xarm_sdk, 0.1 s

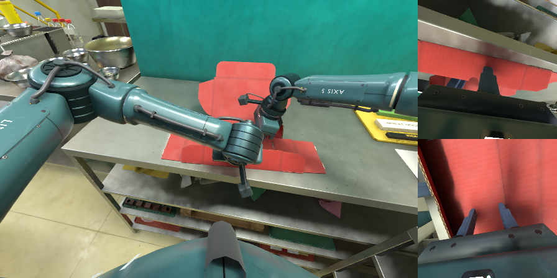R 537 -115 17, 1 23 -97, 100 -3 1, 49. L 445 -46 41, 56 -3 -83, 5 100 0, 0. Base. Head 4 44. Camera 110 5 428, 72 5 -69, 6 -100 0
right.set_servo_cartesian([536.9, -115.2, 16.7, 179.5, -13.2, 88.2])
right.set_gripper_position(381)
left.set_servo_cartesian([445.2, -45.6, 40.9, -179.9, 34.3, 177.3])
left.set_gripper_position(0)
base.move(0.0, 0.0, 0.0)
head.move(3.6, 43.7)

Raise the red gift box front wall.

right.set_servo_cartesian([534.1, -116.5, 5.8, 179.6, -13.0, 88.2])
right.set_gripper_position(387)
left.set_servo_cartesian([414.7, -35.4, 48.0, -179.2, 33.4, 177.7])
left.set_gripper_position(4)
